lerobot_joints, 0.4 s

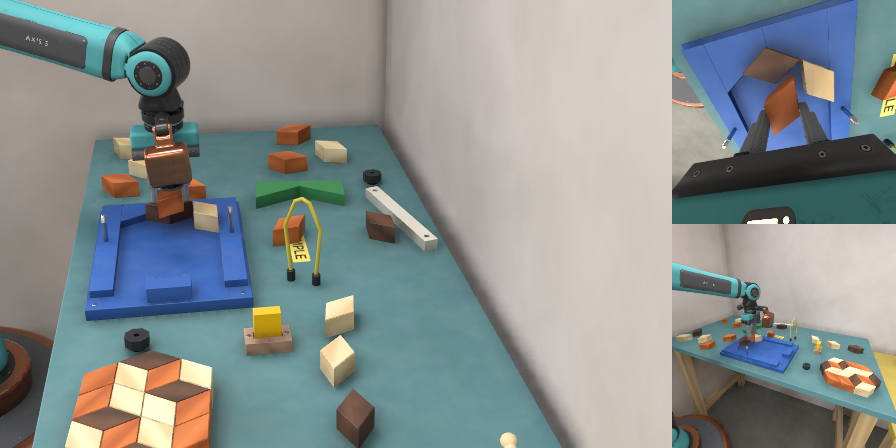R joints 37 -10 113 0 77 68, 449 -294 95, 0 -1 -100, 97 -26 0, 40. Base. Camera 111 -1746 757, 37 82 -44, 91 -41 0
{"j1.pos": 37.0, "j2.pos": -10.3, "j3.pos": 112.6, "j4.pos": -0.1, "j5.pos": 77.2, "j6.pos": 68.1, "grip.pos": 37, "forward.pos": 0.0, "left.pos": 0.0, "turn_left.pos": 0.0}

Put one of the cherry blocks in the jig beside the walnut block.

{"j1.pos": 37.3, "j2.pos": -9.4, "j3.pos": 116.3, "j4.pos": 0.4, "j5.pos": 73.1, "j6.pos": 67.7, "grip.pos": 27, "forward.pos": 0.2, "left.pos": -0.1, "turn_left.pos": 0.0}
